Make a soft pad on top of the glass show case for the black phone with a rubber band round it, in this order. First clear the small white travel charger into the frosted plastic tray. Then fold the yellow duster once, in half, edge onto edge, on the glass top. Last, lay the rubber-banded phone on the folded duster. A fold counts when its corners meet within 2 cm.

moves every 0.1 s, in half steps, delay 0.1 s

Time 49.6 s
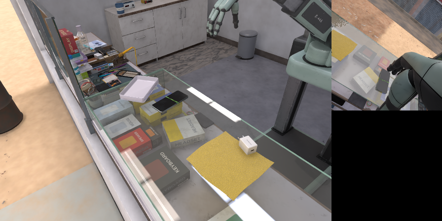C538 R550571463500600500417500444096t515488623i521606624m504606625r487607622e591535484

hold
R499506487t500503501i500499501m500499500r500499500
R502516467500502500500t500508502i500495501m500497500r500496500
R504530438500506500500t500503501i500497501m500497500r500497500
R505546412500508500500t500507502i500494502m500497501r500495500
R507556388500510500500t500516503i500488502m500494501r500496500
R508566373500512500500t500502500i500497500m500497500r500498500
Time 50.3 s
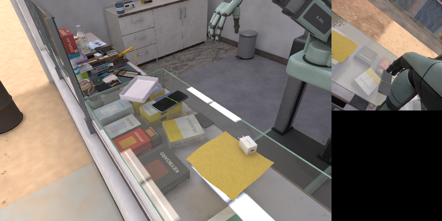C538 R551575454500600500415500447091t515495625i521599626m504603626r488601622e592539474

R509568366500512500500t500498498i500500498m500497499r500496500
R509570363500512500500i500502498m500497499r500496500
R509570363498512501500t500500499i500498500m500496500r500495500
R509570363498512501500t500504500i500497500m500495500r500496500
R509570363498512501500t500506500i500495500m500495500r500495500
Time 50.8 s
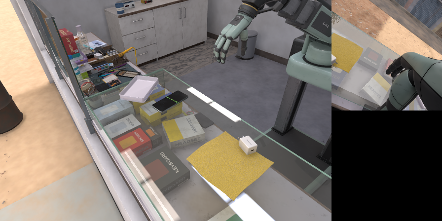C538 R552587432500600501412501453084t515497624i521595625m504597625r488596622e594548457

R510570361500512500500m500495500r500495500
R510570361500512500500t500504500i500495500m500495500r500495500
R510570361500512500500t500504500i500496500m500495500r500495500
R510574365498512501500t500505500i500495500m500495500r500495500
R510578368498512501500t500505500i500495500m500495500r500496500
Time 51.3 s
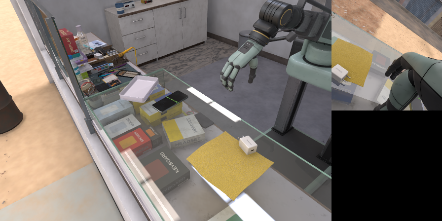C538 R554600406500600501408501460069t515505624i521588625m504589625r488588622e596558434

R509584375498510501500t500505500m500498500r500497500
R508586385t501516499i500491500m500495500
R505582405t500501500i500499500m500498500
R504570426i500502500m500499500
R503550452
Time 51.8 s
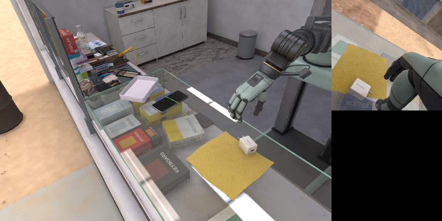C538 R556616383500600501406500466049t516517624i521579625m504583625r488584622e597571413

R501528474
hold
hold
hold
hold
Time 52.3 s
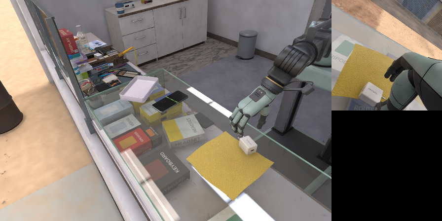C538 R556622377500600500406500466058t515511624i521583625m504583625r488584622e597576408

hold
hold
R498498501
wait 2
R500516493500502500500t500502500i500498500m500498500r500498500
R502536487t500504500m500499500r500495500
R503558482t500509500i500495500m500497500
R503570482500502500500t500502500i500498500r500498500
R502570487m500499500r500498500
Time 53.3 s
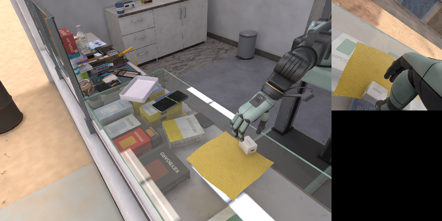C538 R557629374500600500406500467048t515517624i521579625m504581625r488579622e598581406

R500562493t500505500i500496500m500498500
R499542498t500501500i500499500
R500524500t500502500i500498500
Rt500498500m500498500
Rt500501500i500498500r500498500
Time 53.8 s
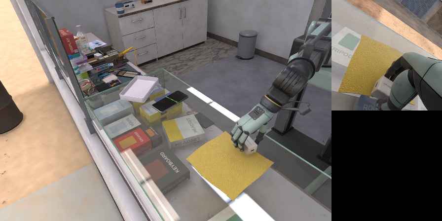C538 R557637373500600500405500467045t515518624i521578625m504579625r488578622e598588405

Rt500504500i500495500m500495500r500495500
Ri500495500m500495500r500495500
Rt500505500i500495500m500495500r500495500
Rt500504500i500495500m500495500r500495500
Rt500504500i500495500m500495500r500495500
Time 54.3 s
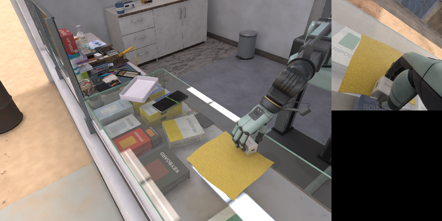C538 R557637373500600500405500467035t515522625i521572625m504572625r488572622e598588405

Rt500499500i500499500m500495500r500495500
Rt500505499i500498500m500500499r500499500
Rt500513497i500495499m500499499r500499500
Rt501520495i500491497m500498498r500498499
Ri500490497m500496498
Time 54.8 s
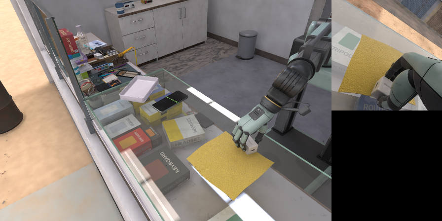C538 R557637373500600500405500467032t516523624i521570626m504570625r488569622e598588405

Ri500489497m500495499
hold
Rt500518496
R498500501
hold
R498498501
R498484501
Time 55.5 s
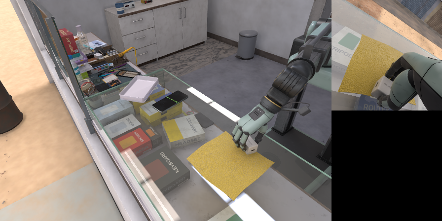C538 R557638373500600500405500467031t516523624i521569625m504570625r488569622e598588405

R498468501
R498450501
R498438501
R498438501
R500448500
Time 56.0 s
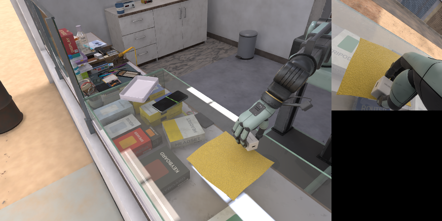C538 R557631373500600500405500467031t516523624i521569625m504570625r488569622e598582405

R500464500
hold
hold
R498496501
hold
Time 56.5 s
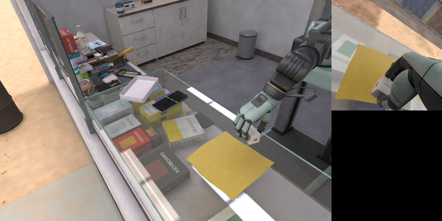C538 R557625373500600500405500467031t516523624i521569625m504570625r488569622e598578405

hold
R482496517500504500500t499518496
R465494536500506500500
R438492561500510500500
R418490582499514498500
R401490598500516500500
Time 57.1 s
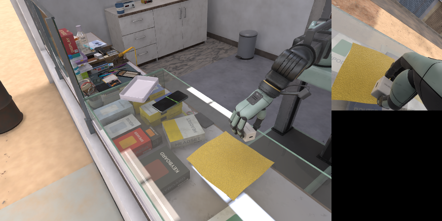C538 R553625377500600500405500470031t515523625i521569625m504570625r488569622e595578407

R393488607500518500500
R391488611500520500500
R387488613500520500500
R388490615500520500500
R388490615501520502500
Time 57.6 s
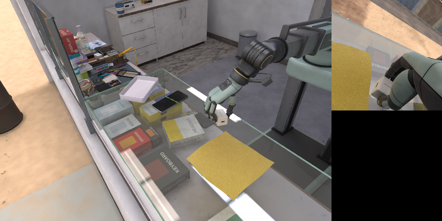C538 R534623396500600500402500481031t515523625i521569625m504570625r488569622e580576421

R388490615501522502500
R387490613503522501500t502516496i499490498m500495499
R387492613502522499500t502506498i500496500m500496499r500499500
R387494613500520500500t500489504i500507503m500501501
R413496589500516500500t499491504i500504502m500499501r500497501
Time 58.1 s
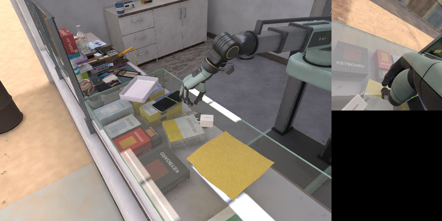C538 R513621418500600500400500494004t516542620i521558623m504564624r488567621e562574434

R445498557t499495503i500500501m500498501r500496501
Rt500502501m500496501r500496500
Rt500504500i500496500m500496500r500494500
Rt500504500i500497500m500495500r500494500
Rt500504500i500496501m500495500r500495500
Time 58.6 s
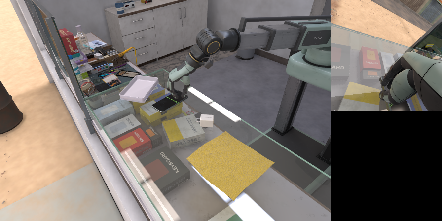C538 R502621429501600500400501501009t515536624i521559625m504561625r488561622e552574442

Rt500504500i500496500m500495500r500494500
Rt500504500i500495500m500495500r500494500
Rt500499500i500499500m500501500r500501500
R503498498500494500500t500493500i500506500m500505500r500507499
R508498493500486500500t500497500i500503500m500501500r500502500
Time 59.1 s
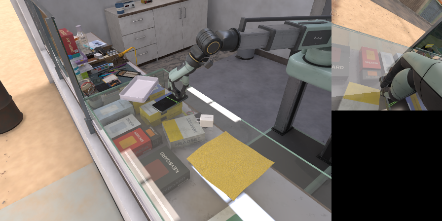C538 R502621429500600500400500501000t515541624i521554626m504554625r488553622e552574442

R515498487500474500500t500497500i500502500m500501500r500502500
R521498481500462500500i500501500m500501500r500501500
R527498478500454500500t500495500i500504500m500505500r500505500
R530498476500448500500t500499500i500501500m500501500r500501500
R532500475500446500500t500497500i500503500m500503500r500503500
